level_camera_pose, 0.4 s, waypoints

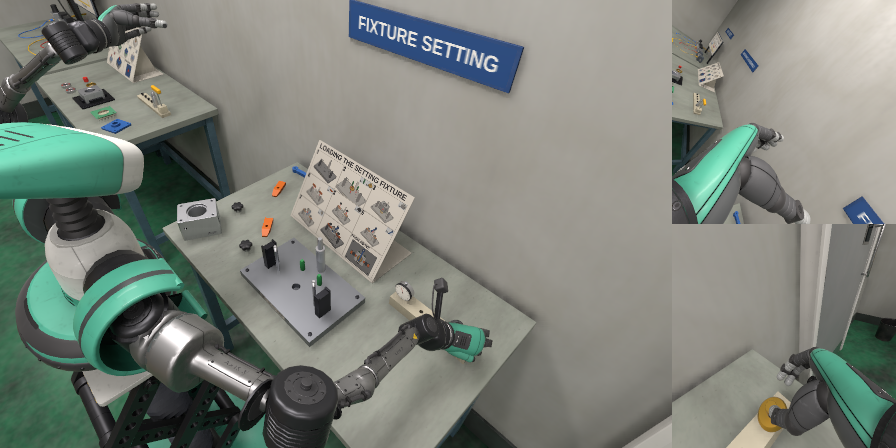R 318 833 511, 26 77 59, 92 -1 -39, 36, tips 15 21 124, 24 72 125, 7 73 125, -10 41 66, -21 40 59. L -424 270 1007, 87 10 47, 47 4 -88, 96, tips 15 12 123, 21 -106 124, 4 -106 125, -13 -107 122, -28 -104 102. Base. Camera 963, 0 68 73, 100 0 0
R580708378526577559592499461036t500500500i500500500m500500500r500500500l500500500 L394568502587510547547504412096t500500500i500500500m500500500r500500500l500500500 B500500500

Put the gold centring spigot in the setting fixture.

R581724383527577558591499459036
